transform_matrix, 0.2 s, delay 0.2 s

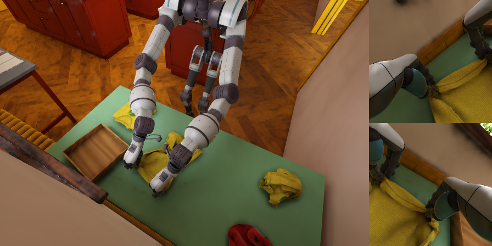R 1005 73 38, 14 -1 -99, 99 -9 14, 0, tips 20 43 154, 29 62 154, 6 61 154. L 1046 255 38, 14 -4 -99, -97 20 -15, 0, tips 22 -43 154, 31 -64 155, 6 -63 154. Base. Camera 1206 466 974, -51 -26 -82, -48 88 2
right matrix: 0.089 0.986 0.144 1.005 0.996 -0.089 -0.006 0.073 0.007 0.144 -0.990 0.038; gripper: 0.000; thumb: 0.020 0.043 0.154; index: 0.029 0.062 0.154; middle: 0.006 0.061 0.154
left matrix: -0.208 -0.968 0.143 1.046 -0.978 0.205 -0.035 0.255 0.005 -0.147 -0.989 0.038; gripper: 0.000; thumb: 0.022 -0.043 0.154; index: 0.031 -0.064 0.155; middle: 0.006 -0.063 0.154
base: 0.000 0.000 0.000

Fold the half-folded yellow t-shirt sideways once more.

right matrix: 0.089 0.986 0.144 1.015 0.996 -0.089 -0.007 0.072 0.006 0.144 -0.990 0.038; gripper: 0.039; thumb: 0.021 0.027 0.153; index: 0.030 0.090 0.155; middle: 0.006 0.088 0.155
left matrix: -0.208 -0.968 0.137 1.057 -0.978 0.205 -0.034 0.252 0.004 -0.141 -0.990 0.037; gripper: 0.035; thumb: 0.022 -0.027 0.153; index: 0.030 -0.086 0.155; middle: 0.005 -0.085 0.154
